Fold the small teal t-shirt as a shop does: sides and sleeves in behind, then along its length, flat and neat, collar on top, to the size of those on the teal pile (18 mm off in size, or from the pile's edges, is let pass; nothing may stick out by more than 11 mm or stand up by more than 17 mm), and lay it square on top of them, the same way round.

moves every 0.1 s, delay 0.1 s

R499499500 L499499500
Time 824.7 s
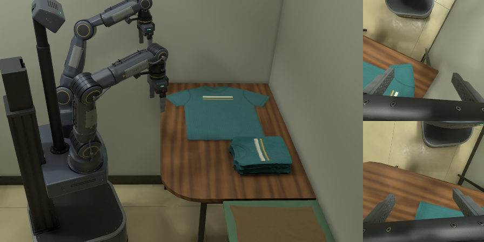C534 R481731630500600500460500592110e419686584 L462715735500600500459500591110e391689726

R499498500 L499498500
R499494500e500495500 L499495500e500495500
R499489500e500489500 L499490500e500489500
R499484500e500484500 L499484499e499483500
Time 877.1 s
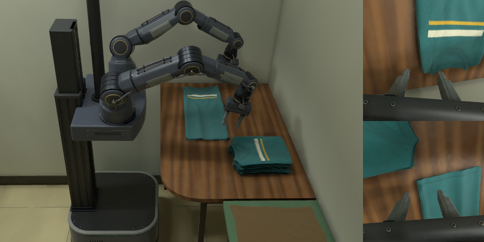C534 R562763642478598499403478505052e512669613 L561763749478597503403477505052e507667734

R499500500500500500500
hold
R498499500500501499500 L498498500499501500500
R495496502499505498500 L499496497498505500500
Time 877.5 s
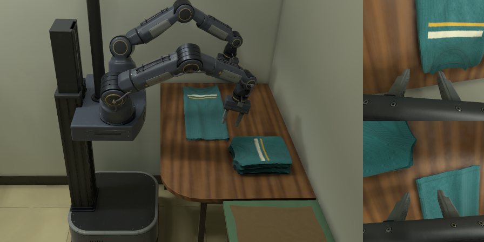C534 R562762642479598499402479506052e511668613 L561762749479598504402479506052e506665734

R489493504499510496500 L499493492498510499500
R483491507499513496500 L499491487498513498500
R478492510499514496500 L499491485497513498500
R474493513499513496500 L499492484497513498500
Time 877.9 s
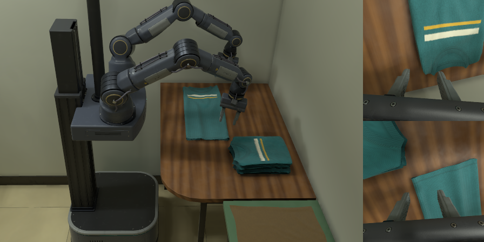C534 R558760644483599500403484518052e508662613 L561760746481598503404480518052e505663734

R471493514499514496500 L499493482497514498500
R468493515499514496500 L499493480498514498500
R467494516499513496500 L499494481498513498500
R467495517499513496500 L499495480498513498500
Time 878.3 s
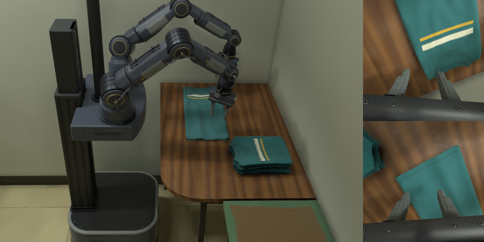C534 R547758650489599501408490538052e500652615 L560757739484599503409484537052e502659732

R468495518499513496500 L499496480498513498500
R470496518499514497500 L499496480497513498500
R473496519499514497500 L499496479497514499500
R477497518499514496500 L499497480498514499500
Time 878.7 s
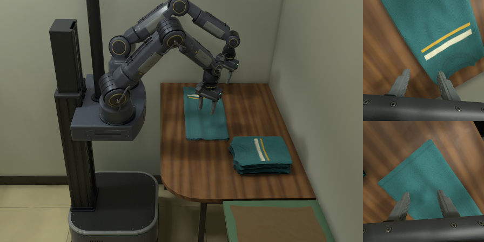C534 R534756658495600501416496555052e493644620 L560756730487599502417488554052e501657730

R480498517499513496500 L499499481498513498500
R484499517500513497500 L499499482498513498500
R486500519500513499500 L499499482498513499500
R487500520500513500500 L499500481499513499500
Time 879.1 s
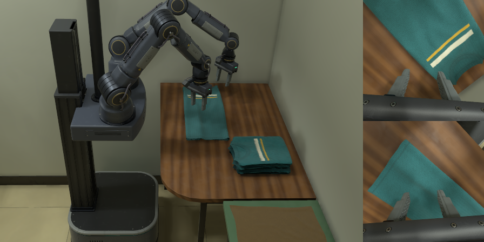C534 R526755666501600500429501570052e487640627 L560755723489599501429491570052e500655729

R488500521501514499500 L499500480499513499500
R488500522501514499500 L499500479499514499500
R488500522501513499500 L499500479499514499500
R488500523501513499500 L499501479499514499500
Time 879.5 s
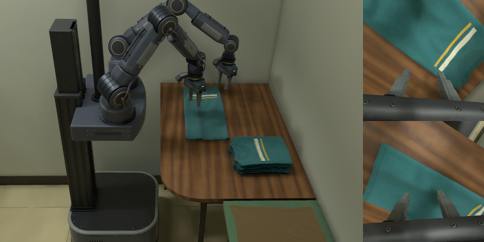C534 R522756674502600500444501583052e485640634 L559755714491600502444493583052e500655726

R489501523500514499500 L498500479498513498500
R490501522500514499500 L498500479498513498500
R490501521501513499500 L499500481499513499500
R492500519501513499500 L499501483499514499500
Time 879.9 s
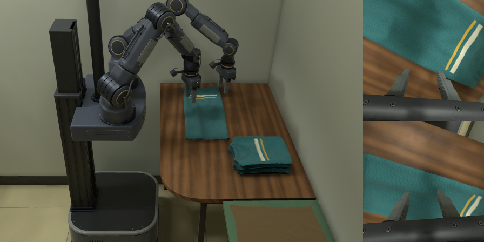C534 R518756684503600499461502592052e483640643 L559756706493600501461496592052e499655724

R493500516501513500500 L499500485499513499500
R493500515501514500500 L499500487499513499500
R495500512500513499500 L499500489499513499500
R496500508500513499500 L499500492499514498500
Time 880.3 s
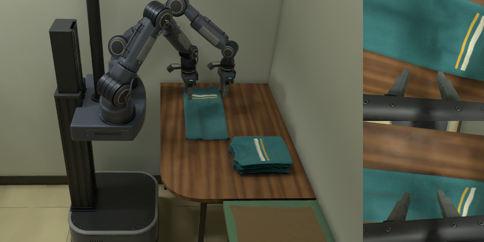C534 R516756692504600500480501598052e480640649 L559756700494600501479498598052e500655722

R497500505501512499500 L499499495499513499500
R498499502501508499500 L499499497499508499500
R498499500500503500500
hold
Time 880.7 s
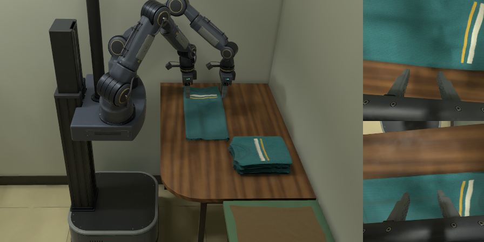C534 R515757694505600500496500600052e478641653 L558757697496600500496500600052e500655723

hold
R500504500 L500503500
R500509500 L500508500
R500514501 L500514500
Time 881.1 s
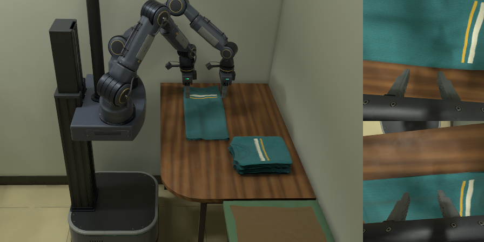C534 R515757694505600500497501600052e478641653 L558757697496600500496500600052e500655723

R500517502 L500517500
R501519503 L501519501
R501521502501500501500 L501521501500500499500
R500522502 L501522500
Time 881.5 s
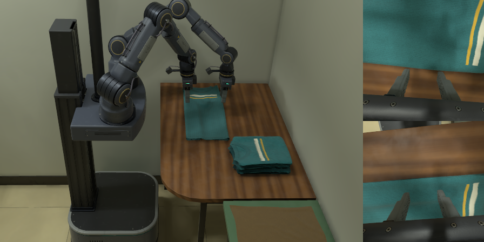C534 R515764695505600499497501600052e481645657 L559764697496600500496500600052e503659722

R500522502 L500522500
R499520501 L500520500
R499518500 L499518500
R499515499 L499515499
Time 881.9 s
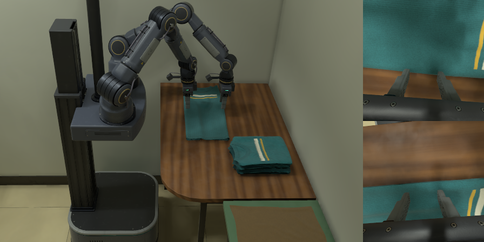C534 R516773696504600500497500600052e485650661 L560773698497600500496500600052e506664721

R500511499 L499511499
R500506500 L499505500
R499502500 L499501500
hold
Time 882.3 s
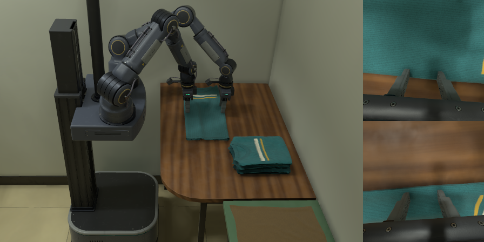C534 R516779696504600500497500600052e487653664 L560778698497600500496500600052e508667720

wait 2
R499500499 L499500499
R499501499 L499502499
R499502499 L499503499
R500502500 L499503500
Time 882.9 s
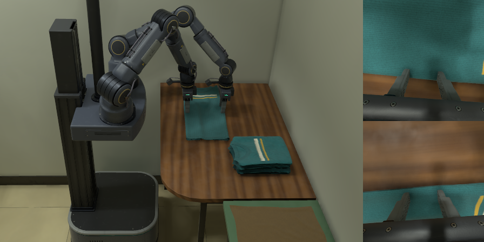C534 R516779696504600500497500600052e487654664 L560779698497600500496500600052e508667720

R500502500 L499502500
R499503500 L499502500
R499503499 L499502500
R499502499 L499503500
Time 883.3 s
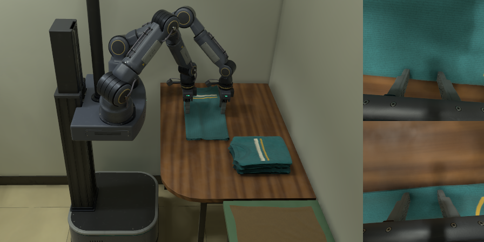C534 R516780696504600500496500600052e487655664 L560780698497600500496500600052e508668720

R500502500 L499503499
R499502500 L499503499
R499502500 L500502499
R499502499 L499502500
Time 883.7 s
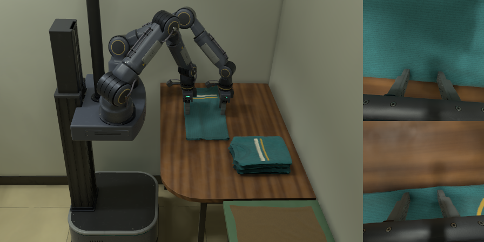C534 R516781696504600500497500600052e488655665 L559782698497600500496500600052e509669720

R500502499
hold
L499502499
R500502500500500500496 L499502499500500500495
hold
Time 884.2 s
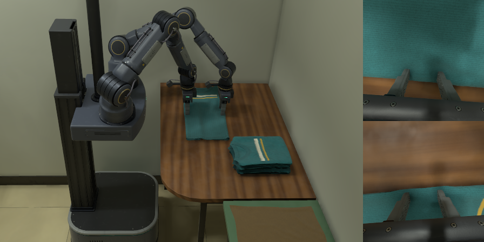C534 R516782696504600500497500600052e488656665 L559782698497600500496500600052e509669720

R499501499500500500496
hold
R499502499
L499502500
R499502499500500500495 L499502500500500500496
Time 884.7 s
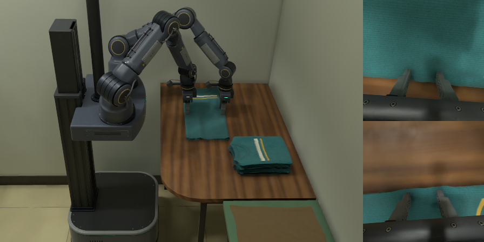C534 R516782696504600500497500600048e488656665 L560782698497600500496500600047e509669720

hold
hold
hold
hold
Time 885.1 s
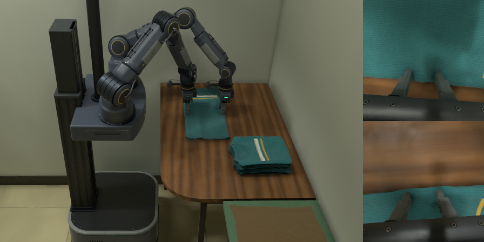C534 R516782696504600500497500600048e488656665 L560782698497600500496500600044e509669720

hold
R499502500500500500496 L499502499500500500496
hold
hold
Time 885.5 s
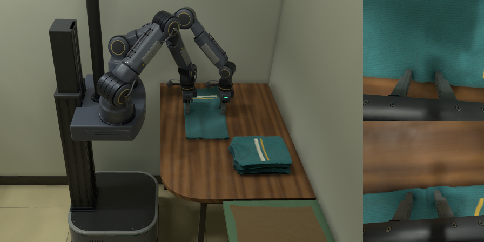C534 R516782696504600500497500600040e488656665 L560782698497600500496500600044e509669720

hold
R499502499500500500496 L499502500500500500495
hold
R499502499500500500495 L498502500500500500496
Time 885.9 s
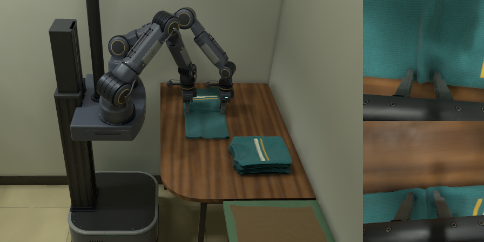C534 R516782696504600500497500600036e488656665 L560782698497600500496500600036e509669720

hold
R499502499500500500496 L499503500500500500496
hold
R499502499500500500495 L498502500500500500495
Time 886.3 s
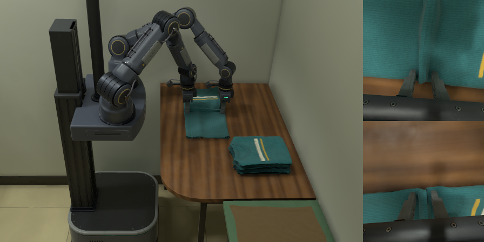C534 R516782696504600500497500600028e488656665 L560782698497600500496500600029e509669720

hold
R499502499500500500496 L499502499500500500496
hold
R499502499500500500495 L498502499500500500495
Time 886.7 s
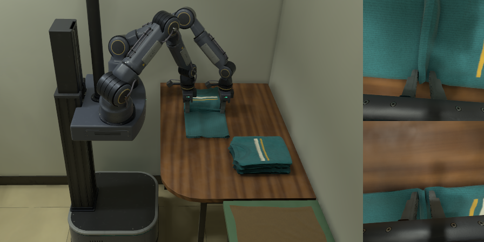C534 R516782696504600500497500600021e488656665 L560782698497600500496500600021e509669720

hold
R499502499500500500495 L499502500500500500495
hold
R499502499500500500494 L498503500500500500494
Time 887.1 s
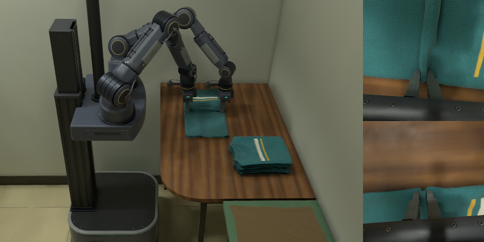C534 R516782696504600500497500600012e488656665 L560782698497600500496500600013e509669720

R499502499500500500494 L498502500500500500494
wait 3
L499503499
hold
L499502500
R499503499
hold
hold
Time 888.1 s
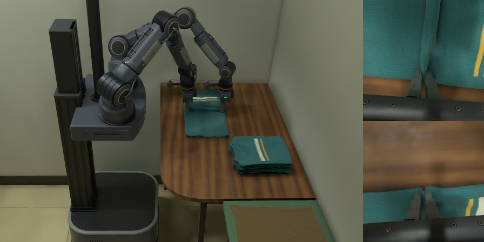C534 R516782696504600500496500600007e488656665 L560782698497600499496500600007e509669720

R499502499
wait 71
R499500499 L498500500
R499494499e501494501 L498494500e501493499
R498485499e501485501 L499484499e501485499
R498476499e500478500 L500475499e500478499
R499473499e499476498 L499472499e499476500
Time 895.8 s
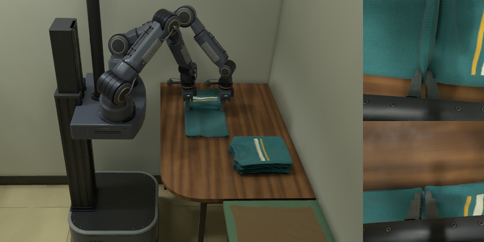C534 R516779696504600500496500600007e488653665 L560779698497600500496500600007e509666720

R499476499e501479499 L499476499e500479500
R499480500e502481501 L499480499e502481500
R499487500e504486504 L499487500e504486499
Le503494500
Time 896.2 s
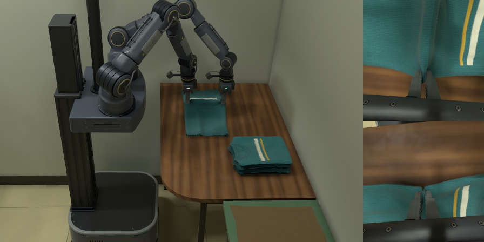C534 R516769696504600500496500600007e488643665 L560769698497600500496500600007e509656720

hold
hold
hold
hold
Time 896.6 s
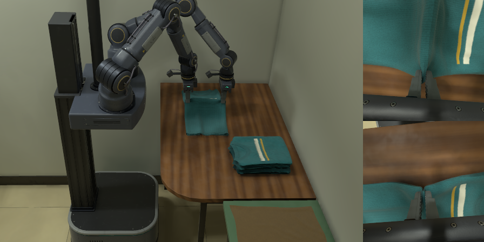C534 R516768696504600500496500600007e488641665 L560768698497600499496500600007e509654720

hold
R499498499 L500498499
R499496499 L500497498501501500500
R499493499 L499494498
R499492499 L499492498
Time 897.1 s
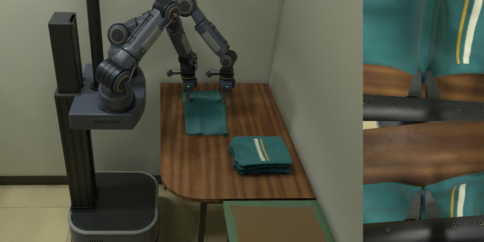C534 R516767696504600500496500600007e488641665 L560767698497600500497500600007e509654720

R499489498 L499489499
R499487498 L499487498
R499485497 L499484497
R499484497 L499483496
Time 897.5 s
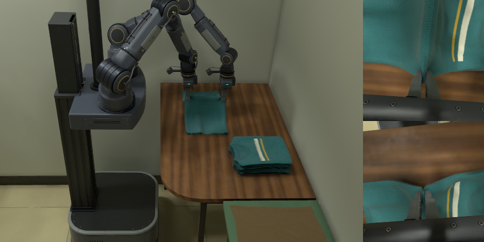C534 R516763696504600500496500600007e486638663 L560763697497600500497500600007e508652720

R499482496 L500482497
R499481497 L499481497
R500480497 L500480496
R500479496 L499479496
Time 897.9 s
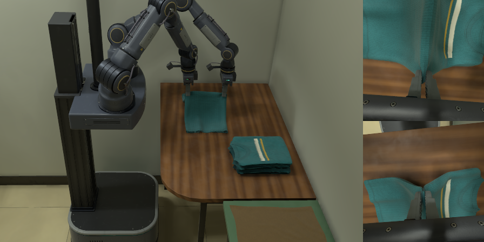C534 R516756694504600500496500600007e484633659 L560756696497600500497500600007e505648720

R499479496 L499479496
R499479496 L499478496
R499479496 L499478496
R499478495 L500478496
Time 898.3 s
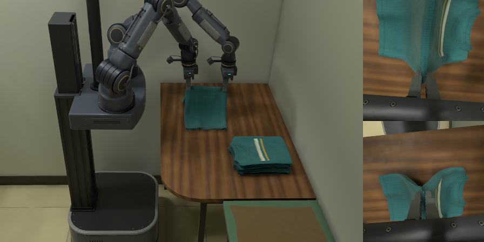C534 R516748693504600500496500600007e481628655 L560748694497600500497500600007e502644720

R499479496 L500479496
R500480496 L499480496
R500481496 L499480497
R499482496 L499482497
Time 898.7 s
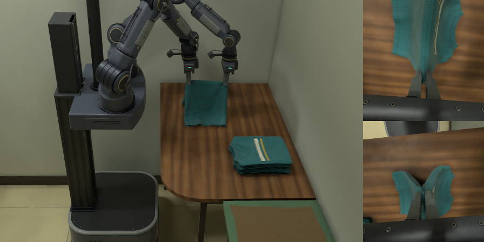C534 R516739691504600500497500600007e478624650 L560739693497600500497500600007e500640720

R499483497499500500500 L499483497
R499484497 L499485496
R499486497 L499486496
R499487496 L499486497
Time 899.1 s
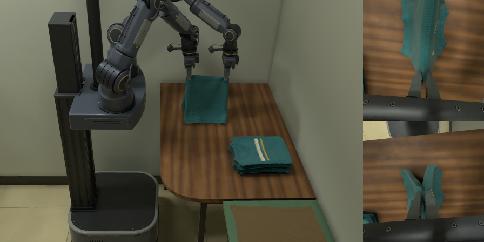C534 R516732690504600500496500600007e475621646 L560732692497600500497500600007e497637720

R499487496 L499486497500499500500
R499486496 L499486497
R499486496500499500500 L499487498500499500500
R499487495500498500500 L499487498500499500500
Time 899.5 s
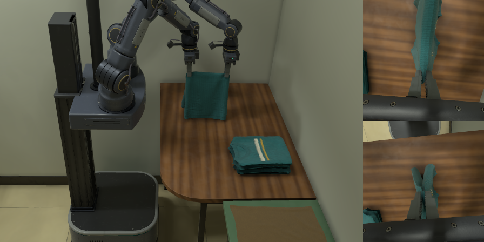C534 R516727689504600500496500600007e473619643 L560727690497600500496500600007e496636720

R499487495 L499487498500498500500
R499488495500498500500 L498487498
R499488496500498500500 L498488498500498500500
R499489495500498500500 L498489498500498500500
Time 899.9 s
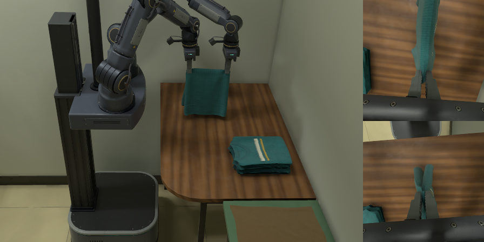C534 R516721687503600500494500600007e471618639 L559722690497600500494500600007e494634720

R499489495500498500500 L499489498500498500500
R499489494500498500500 L499489498500497500500
R498491495500498500500 L498490499500497500500
R498492494500497500500 L498492499500497500500
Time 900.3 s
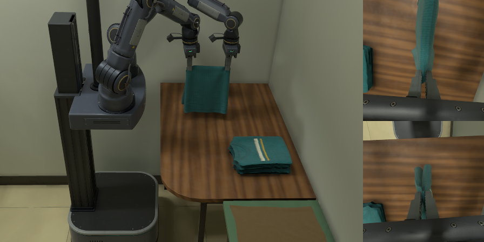C534 R515717685503600500491500600007e469616636 L559717689497600500491500600007e493633719

R499492494500497500500 L498493498
R499493494500497500500 L498493498500497500500
R499494493500497500500 L498494498500497499500
R498495492500497500500 L497494498500496499500
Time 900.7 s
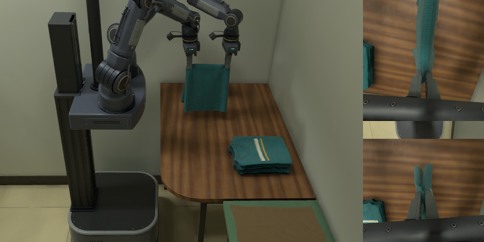C534 R515714683503600501487500599007e468615633 L559714688497600500487500599007e492632719

R498495492500496500500 L496495498500495500500
R498495491500494499500 L496495499500495500500
R498495490500493499500 L496495500500494500500
R498496489500493500500 L495495500500493500500
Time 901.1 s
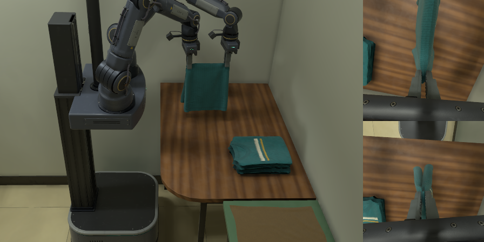C534 R515712679503600501480500598007e466614629 L558712688498600499481500598007e491631719

R498495488499492500500 L494495500500491500500
R498495487499491500500 L493495500500491500500
R497495486500490500500 L493495500500490500500
R498496485500490500500 L492496500500490500500
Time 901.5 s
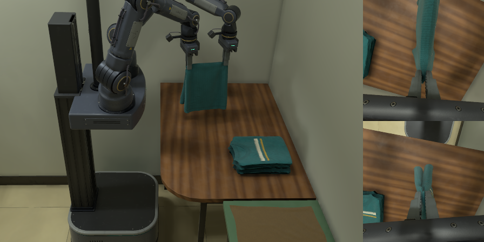C534 R514711675503600501469500595007e465614624 L556711688498600499470500595007e489629719

R499496485500489500500 L491495500500489500500
R499496485500488500500 L490495500500488500500
R498495485500488500500 L489495501500488500500
R499495484500488500500 L489496500500488500500
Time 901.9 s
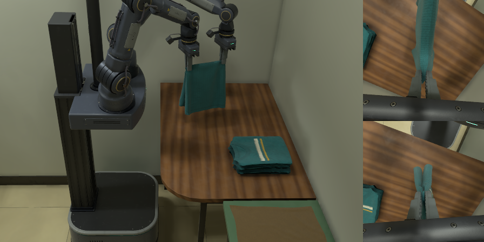C534 R514709668503600502455500589007e463613619 L553709688498600499455500589007e486626719

R500496484500487500500 L489496500500487500500
R500497484500487500500 L488496500500487500500
R500496485500487500500 L487496500500487500500
R500496485499487500500 L486496500500487500500
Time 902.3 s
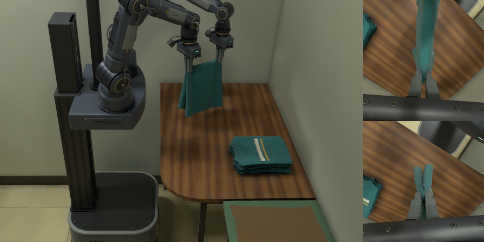C534 R514708662503600502439500579007e461613613 L549708688498600498439500580007e482624719

R501496485499486499500 L486496500500486500500
R501496485500486499500 L486496499500486500500
R502496486500486500500 L485497499500486500500
R502497486500486500500 L484496499500486500500
